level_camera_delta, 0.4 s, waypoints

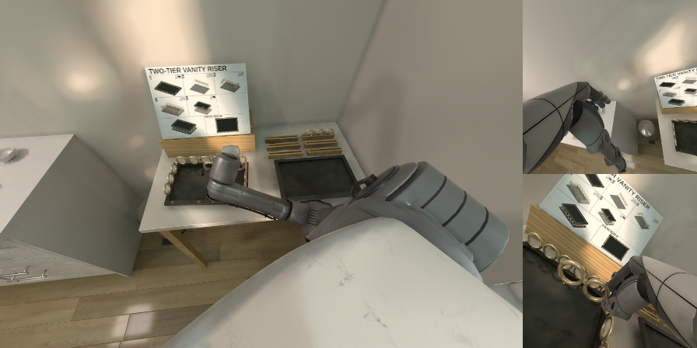R -126 601 504, -1 97 24, -4 -24 97, 1, tips 17 39 133, 25 57 135, 6 56 136, -11 52 132. L -478 -83 328, 0 100 0, 61 0 -79, 104, tips 9 10 133, 25 -112 135, 6 -113 135, -11 -113 131. Base. Head -38 52. Camera 1622, 0 79 61, 100 0 0

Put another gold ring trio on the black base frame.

R371502419505501500499t498514495i498491496m500494497 L499500499500500500500
